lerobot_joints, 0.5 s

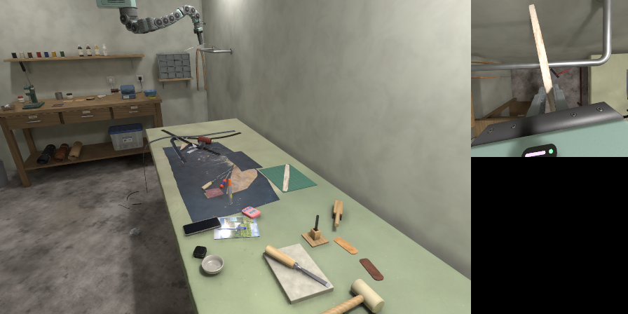R joints 48 34 -31 6 12 -37 7, 771 6 711, 18 4 -98, 19 -98 -1, 19. Torso joints 591. Base. Camera 10 -2971 775, 32 86 -41, 93 -36 -1
{"j1.pos": 48.4, "j2.pos": 34.3, "j3.pos": -30.6, "j4.pos": 6.2, "j5.pos": 12.0, "j6.pos": -36.7, "j7.pos": 7.5, "grip.pos": 18, "t1.pos": 591.3, "forward.pos": 0.0, "left.pos": 0.0, "turn_left.pos": 0.0}

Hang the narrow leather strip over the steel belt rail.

{"j1.pos": 43.6, "j2.pos": 34.6, "j3.pos": -29.6, "j4.pos": 4.8, "j5.pos": 10.5, "j6.pos": -36.2, "j7.pos": 22.1, "grip.pos": 15, "t1.pos": 591.2, "forward.pos": -0.1, "left.pos": 0.0, "turn_left.pos": 0.0}
